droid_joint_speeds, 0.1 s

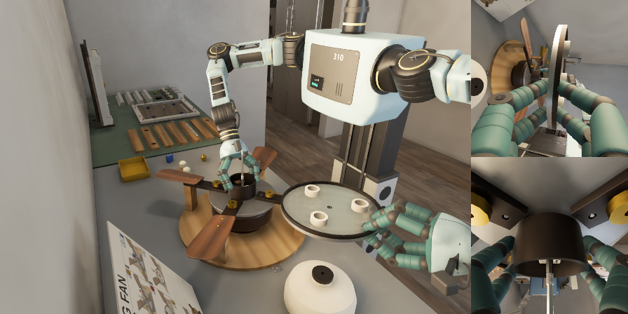R joints 83 45 -112 114 -89 34 63, 391 -21 139, 1 59 -81, -100 2 0, 73, tips 19 -45 131, 19 44 131, -19 44 131, -19 -45 131. L joints 52 101 -84 84 1 82 -120, 371 430 296, 36 -91 -23, 8 -21 97, 0, tips 18 10 129, 19 -5 129, -19 -7 128, -19 9 130. Torso joints 802. Base. Camera 746 686 631, -38 -80 -46, -90 43 -1

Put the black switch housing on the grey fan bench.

[0.21, 0.12, 0.13, 0.21, 0.12, 0.21, 0.10, 0.48, 0.000, 0.000, 0.000, 0.000, 0.000, 0.000, 0.000, 0.000, 0.000, 0.000, 0.000, 0.000, 0.00, 0.00, 0.00, 0.00, 0.00, 0.00, 0.00, 1.00, 0.000, 0.000, 0.000, 0.000, 0.000, 0.000, 0.000, 0.000, 0.000, 0.000, 0.000, 0.000, 0.000, 0.000, 0.000, 0.00]
